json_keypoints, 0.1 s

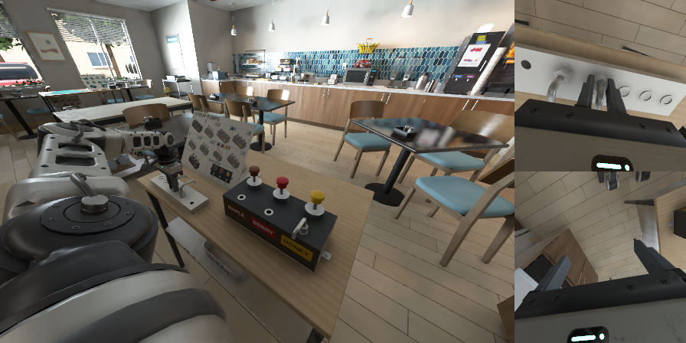R 311 -257 444, 0 0 -100, 0 100 0, 110. L 223 716 44, -5 -1 -100, -17 98 0, 21. Base. Head 48 32. Camera 100 66 480, 57 63 -54, 74 -67 0
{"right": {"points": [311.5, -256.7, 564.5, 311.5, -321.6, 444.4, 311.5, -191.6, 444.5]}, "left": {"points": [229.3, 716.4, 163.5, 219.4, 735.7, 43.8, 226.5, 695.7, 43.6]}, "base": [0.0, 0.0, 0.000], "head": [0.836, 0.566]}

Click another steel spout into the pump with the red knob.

{"right": {"points": [311.4, -256.8, 564.5, 311.4, -321.7, 444.4, 311.4, -191.7, 444.5]}, "left": {"points": [229.4, 716.4, 188.0, 221.4, 725.6, 68.2, 224.9, 706.0, 68.1]}, "base": [-0.1, 0.0, 0.000], "head": [0.833, 0.566]}
